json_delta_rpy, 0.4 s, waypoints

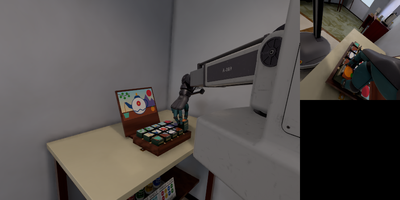R 570 -64 91, -5 -11 -99, -40 91 -8, 37, tips 16 16 122, 24 68 124, 5 68 123, -8 29 64, -17 31 56. Base. Camera -142 427 390, 90 -38 -22, -38 -92 4

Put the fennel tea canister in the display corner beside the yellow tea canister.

{"arm": {"position": {"x": -0.2, "y": -0.7, "z": -7.0}, "rotation": {"roll": -0.3, "pitch": 1.1, "yaw": 0.0}, "grip": 0.24, "thumb": {"thumb_x": 0.5, "thumb_y": 13.8, "thumb_z": -2.3}, "index": {"index_x": -0.9, "index_y": -7.3, "index_z": -1.1}, "middle": {"middle_x": 0.7, "middle_y": -5.3, "middle_z": -1.1}, "ring": {"ring_x": -0.1, "ring_y": 0.0, "ring_z": -1.2}, "little": {"little_x": 0.4, "little_y": 0.1, "little_z": 0.7}}, "base": {"forward": -0.1, "left": 0.2, "turn_left": 0.0}}
